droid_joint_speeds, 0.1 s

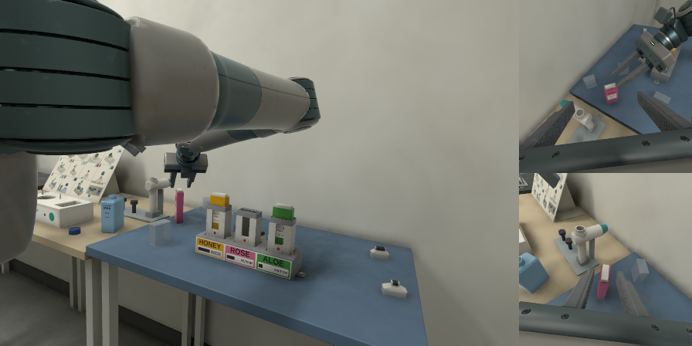R joints 95 14 -108 94 -135 37 66, 740 138 929, 57 54 -62, 69 -72 0, 45. L joints 54 50 -26 100 89 -79 160, 693 286 1036, 44 -63 -64, -82 -57 0, 128. Torso joints 647. Base. Camera -88 -473 1130, 92 35 -14, 37 -93 7

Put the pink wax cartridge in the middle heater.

[-0.07, -0.15, -0.11, -0.28, -0.02, -0.17, 0.02, 0.66, 0.04, 0.00, 0.00, 0.01, 0.01, -0.03, 0.03, 0.00, -0.018, 0.000, 0.000, 0.00]
